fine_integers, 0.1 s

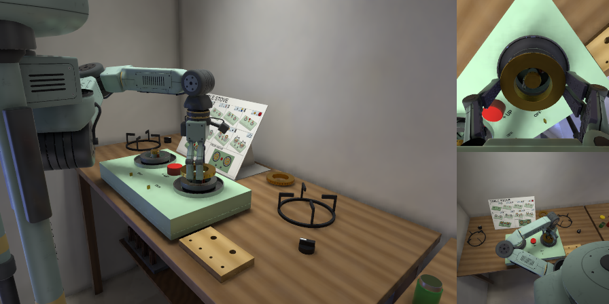R 551 -77 122, 0 0 -100, -84 -55 0, 101. Base. Camera -51 -640 445, 76 57 -31, 61 -79 3
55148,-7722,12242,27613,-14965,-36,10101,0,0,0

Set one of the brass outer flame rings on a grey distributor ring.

55219,-7849,11561,27609,-14977,12,9131,-1,1,1
